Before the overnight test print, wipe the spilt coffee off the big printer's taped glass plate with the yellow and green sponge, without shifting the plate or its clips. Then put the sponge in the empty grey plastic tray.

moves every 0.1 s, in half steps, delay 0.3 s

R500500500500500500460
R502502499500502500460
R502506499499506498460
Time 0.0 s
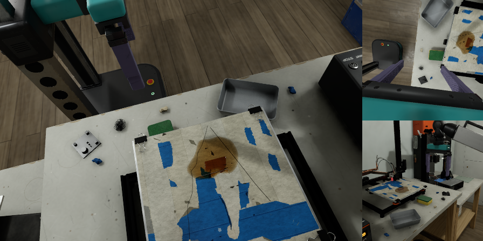C559 R464592343500600500522500402128e452531363

R503512497498514494500
R505518496495524491500
R506522492494530490473
R506526492494532490500
R505528490492534488500
R505528490492534488500
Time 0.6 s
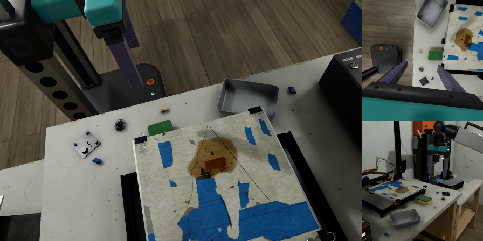C559 R465594342504600498511497401092e451533364

R505526490492534488500
R505526490492534488500
R505526490494534490500
R505526490494534490500
R505528490492534488500
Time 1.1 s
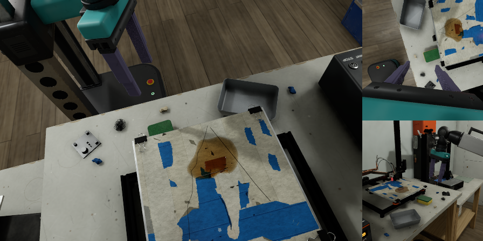C559 R466602340512599489479492403086e446541368

R505528490492534488500
R505526490492534488500
R504526489492534488500
R502526490492534488500
R502526490492534488500
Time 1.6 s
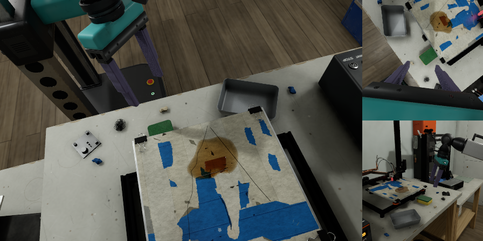C559 R467609337517596478448490415086e444549374

R502526490494534490500
R505526490494534490500
R505526490492534488500
R502526490492534488500
R501526492492534491500
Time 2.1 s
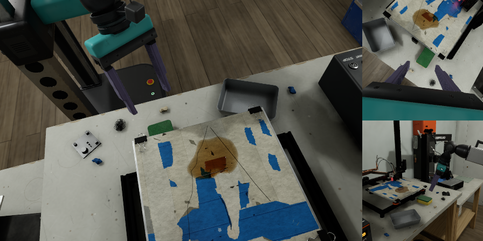C559 R468616334518592466422492437086e443558379

R501522492492532491500
R502518493495524491500
R502512496498514494500
R500506497497508497500
R500502500
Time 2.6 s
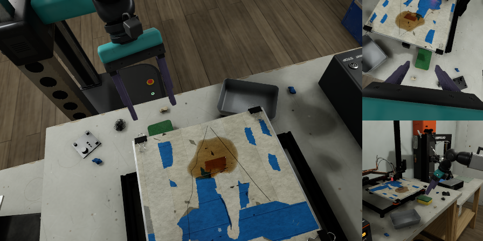C559 R469623332515588454406498466086e445566385

R501500502500500500500
R500500500
hold
R502506496
R504518489
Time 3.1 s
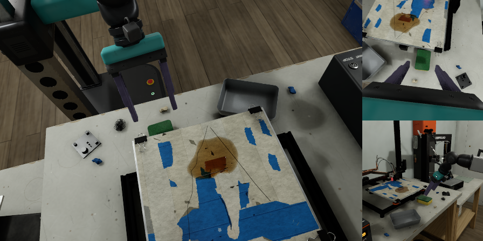C559 R469625331514586452404500473086e446568386

R505534478
R505550469
R508556467
R510554468
R508544475
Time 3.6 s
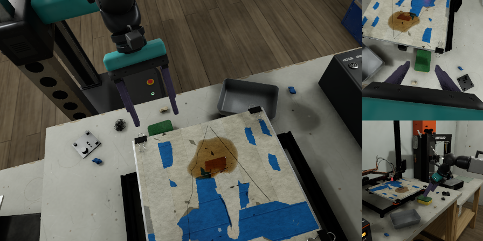C559 R470629329514587452404500472086e447572383

R504532481
R502520490
R502508496
hold
R500500500501498502461
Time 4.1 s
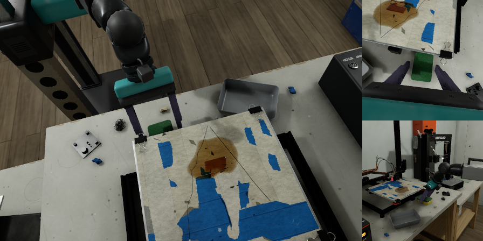C559 R472642321514587452404500472086e449582376

hold
R500500500500500500500
hold
hold
hold
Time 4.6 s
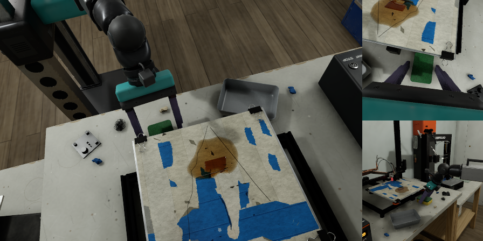C559 R472643321514587453404500472086e449583375

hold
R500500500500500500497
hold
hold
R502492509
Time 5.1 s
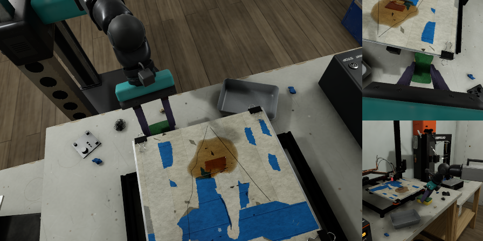C559 R472643321514587452404500472049e449583375

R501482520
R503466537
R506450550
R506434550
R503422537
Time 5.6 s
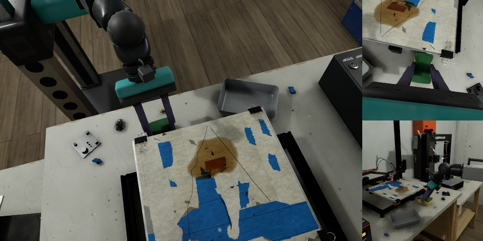C559 R472641323514587452404500472048e449582377

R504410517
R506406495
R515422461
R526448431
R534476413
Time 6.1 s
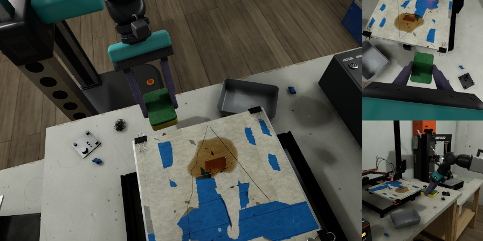C559 R473622333514587452404500472063e449566387

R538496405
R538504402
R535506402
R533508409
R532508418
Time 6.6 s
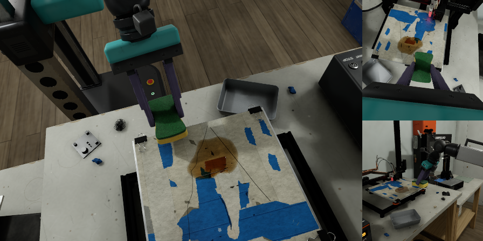C559 R480610315514587453404500472049e457555369

R525518440
R515528461
R507532481
R502526490
R500514497
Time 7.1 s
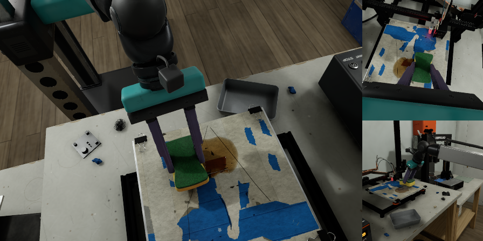C559 R489613292514587453404500472048e466557346

hold
hold
R511504501
R525504505
R541504508
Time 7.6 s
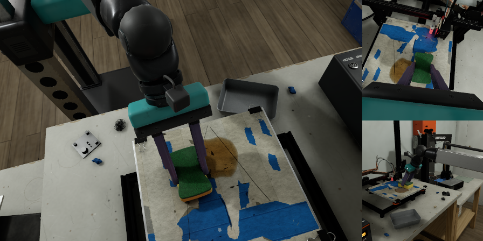C559 R490618290514587452404500472049e467561344

R547504510
R552502511
R552502511
R553504513
R552504511
